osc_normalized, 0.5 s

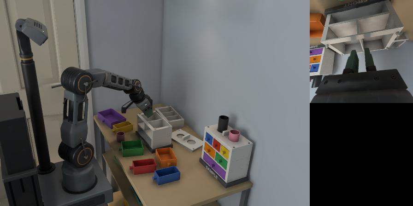R 478 141 183, 48 -1 -87, 2 100 0, 20. Base. Camera -142 -1053 870, 44 79 -42, 88 -47 2

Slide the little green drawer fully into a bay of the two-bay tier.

[-0.441, 0.020, -0.259, 0.009, 0.062, -0.223, 0.50, 0.000, 0.000, 0.000]
